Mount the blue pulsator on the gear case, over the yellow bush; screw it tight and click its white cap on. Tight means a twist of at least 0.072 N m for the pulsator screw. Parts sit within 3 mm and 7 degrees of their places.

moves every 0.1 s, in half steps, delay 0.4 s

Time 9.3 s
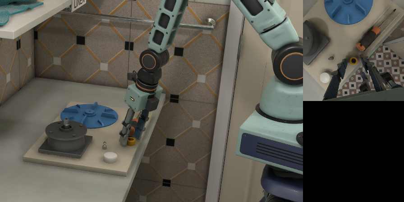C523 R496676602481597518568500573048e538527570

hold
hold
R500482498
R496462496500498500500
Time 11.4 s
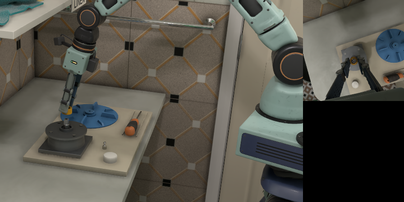C523 R448648592475597506522499597028e535530570

R502512498
R502522498
R502528498
R502526500
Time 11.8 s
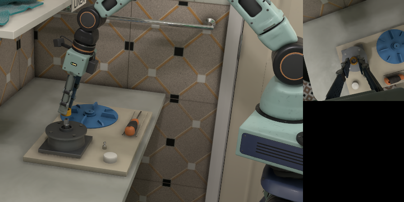C523 R447649592475597506522499598028e534530570

R500530500
R500534500
R500532500
R500520500
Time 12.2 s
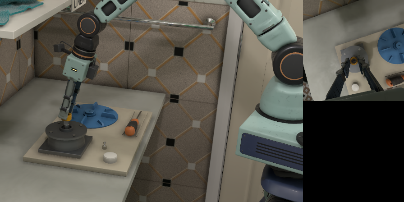C523 R448652592475597506522499598028e533532570

R500510500
hold
R500500500
hold
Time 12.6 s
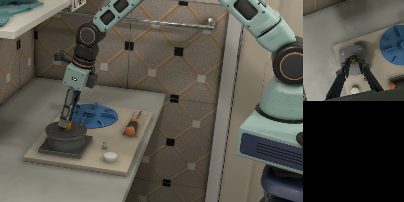C523 R447660592475597506522499598028e530535571

hold
hold
R500500500500500500516
hold
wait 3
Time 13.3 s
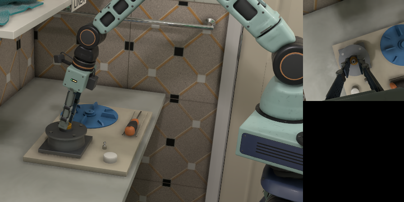C523 R448661592475597506522499598028e530536571

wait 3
R502478500
R506454502
R517436509
R524434527500502500504
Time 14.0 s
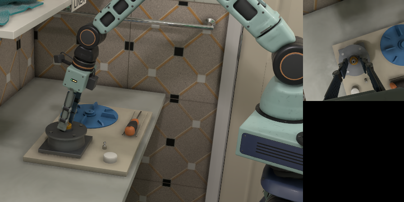C523 R448661592475597506522499598044e530536571

R527460557498506498500
R525492585498508498500
R522516601500510500500
R520528603500510500500
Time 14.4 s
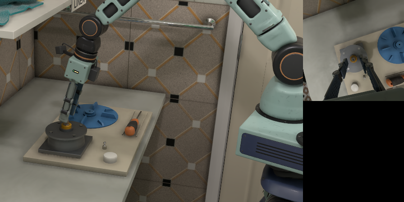C523 R449652593474596507522499598044e534531571

R520532601500510500500
R518532601500510500500
R520530599500508500500
R520532599500508500500
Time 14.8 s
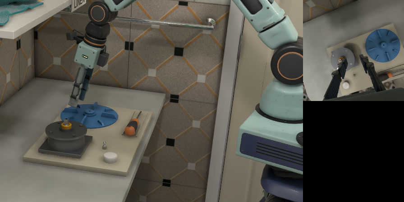C523 R455648609475597507528500596048e538529578

R515536593502508502500
R511540582502508502500
R503538552502506500500
R497532524
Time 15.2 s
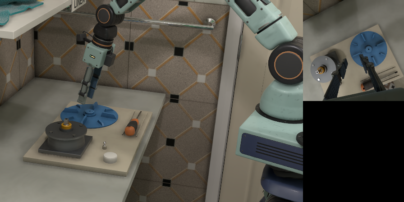C523 R459655631476597508534500594048e537535591

R496518506
hold
hold
hold
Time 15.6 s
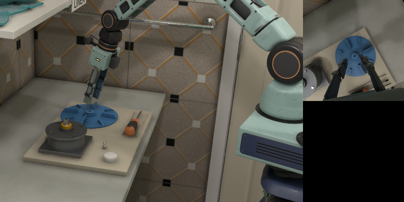C523 R461663648476597510539500592048e536544601

hold
R496516502
R492532502
R490538503
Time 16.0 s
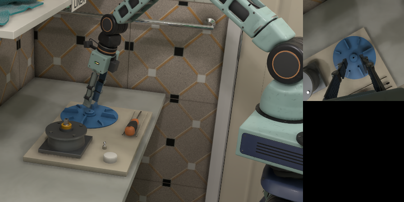C523 R461666649476597510539500592048e535546601

R492530502
R496520502
R498512502
hold
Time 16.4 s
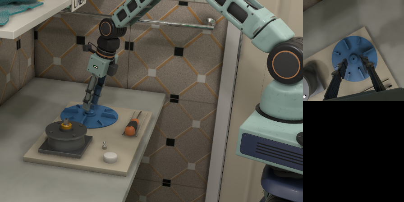C523 R460670650477597510539500592048e533548602

hold
R500500500500500502460
R500500500500500500460
R500500500500500500460
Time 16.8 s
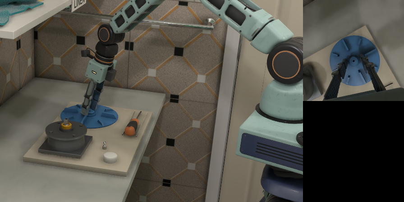C523 R459674650477597510539500592048e532552603

R500500500500500500463
hold
hold
hold
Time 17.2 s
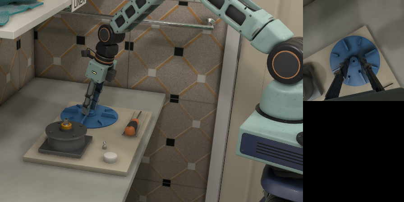C523 R459674650476597510539500592031e532552603

hold
R500478500
R500450498
R498420494
R497402484
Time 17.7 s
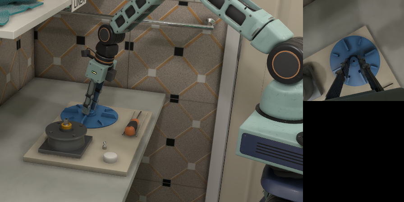C523 R459674650476596511539500592030e532552603

R489412457
R484436425
R480462403e496462434
R480478397e492472432
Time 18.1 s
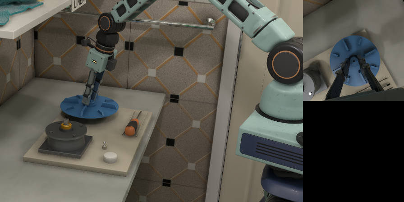C523 R459662649476596511539500592030e534546601

R478486393
R478488393
R480490393
R480490395
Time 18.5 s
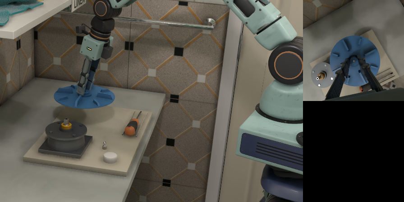C523 R455649632476596511539500592030e536535590

R480490401
R483496413
R487508441498498500500
R492518470
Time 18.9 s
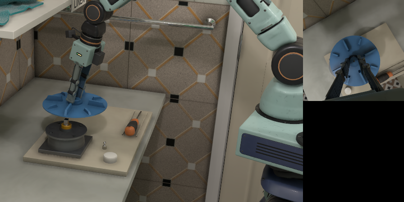C523 R451647609476596511539500592030e535531576

R497514490
hold
hold
hold
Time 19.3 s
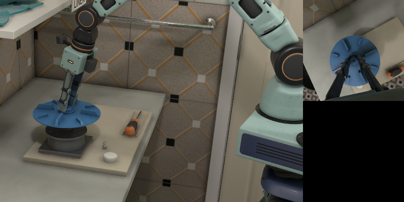C523 R447648592476597510539500592030e534530566

R500508500500502500500
R500516500
R500520500
R500518500
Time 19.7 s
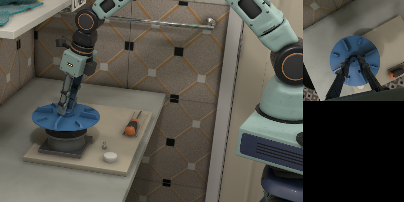C523 R447649592476597510539500592030e533531566

R500518500
R500516500
hold
hold
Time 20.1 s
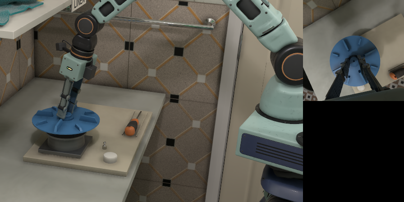C523 R447652592476597510540500592030e532532566

R500502500500500500514
hold
hold
hold
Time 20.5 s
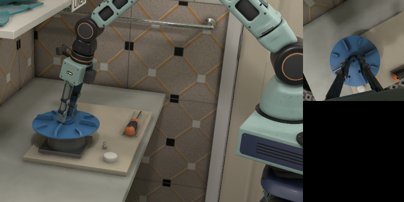C523 R447655592476597510540500592030e531534566

hold
hold
hold
R500496500
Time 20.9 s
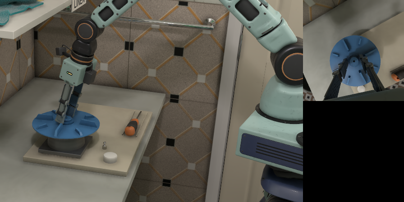C523 R447655592476597510540500592045e531534566

R502480500
R508462498500500500477
R530452494500498502500
R556450493502494504500
R578462493502492506500
R590480493502490506500
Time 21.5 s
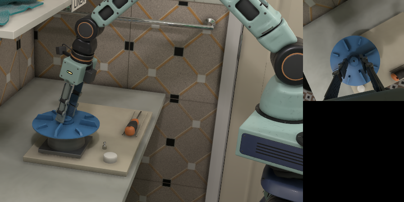C523 R447654592476597510540500592045e531533566

R596490492502490506500
R596494492502490506500
R584510495502490506500
R566530498502492504500
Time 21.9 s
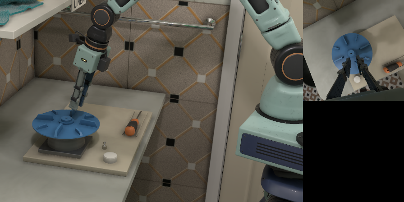C523 R458644591472596510536500593022e543522565

R534560502500494504500
R506582506500496502500
R486588509500498500500
R476580507
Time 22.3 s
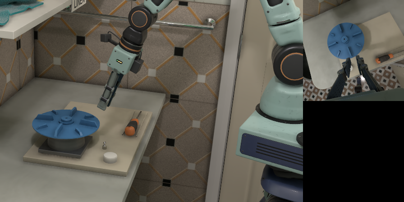C523 R478643589466593510529500596022e558513566

R480556505
R488534503
R494514500
hold
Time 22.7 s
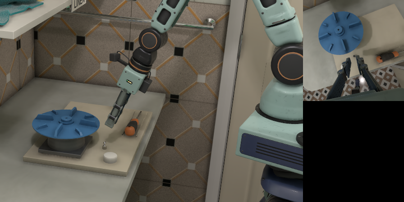C523 R481659590464593509525500597022e550519572

hold
hold
hold
R496512502
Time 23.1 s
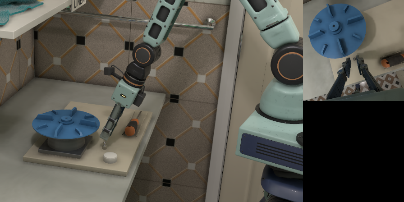C523 R478668591464593509525500597022e542525575

R490522505
R490524505
R492516502
R496512502
R498508502
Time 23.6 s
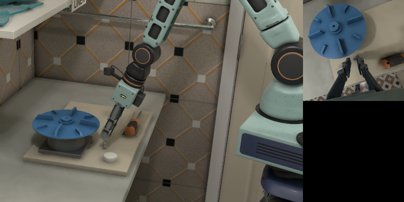C523 R478669591464593509525500597022e541526576

hold
hold
R500500498500500500478
hold
